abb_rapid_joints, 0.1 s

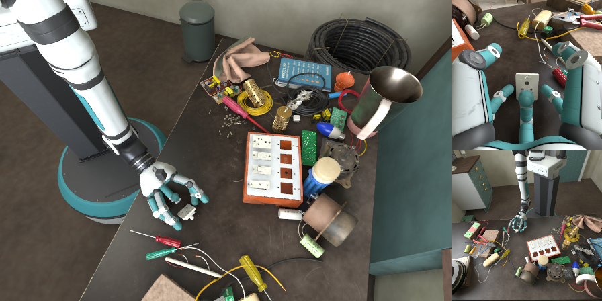R joints -26 71 111 4 -64 144, 600 244 34, 82 32 -47, -14 -69 -71, 73, tips 0 -76 147, 73 -24 147, 21 29 148, 12 -17 93, -33 -11 147. Torso joints 774. Camera 821 240 723, -43 23 -87, 43 90 2
MoveAbsJ [-25.8,71.0,111.3,4.3,-64.3,144.2], vmax, fine, tool0;
g_MoveTo 73.0;
Set_thumb [0.0,-76.1,146.7];
Set_index [72.8,-23.5,146.9];
Set_middle [21.2,29.3,147.6];
Set_ring [12.0,-17.4,93.4];
Set_little [-32.9,-10.6,147.2];
Set_torso [773.6];

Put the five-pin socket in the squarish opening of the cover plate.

MoveAbsJ [-25.9,71.0,111.3,4.3,-64.3,144.2], vmax, fine, tool0;
g_MoveTo 71.8;
Set_thumb [0.0,-76.0,146.7];
Set_index [70.8,-22.5,146.9];
Set_middle [19.8,27.9,148.0];
Set_ring [12.0,-17.4,93.2];
Set_little [-29.9,-9.6,148.1];
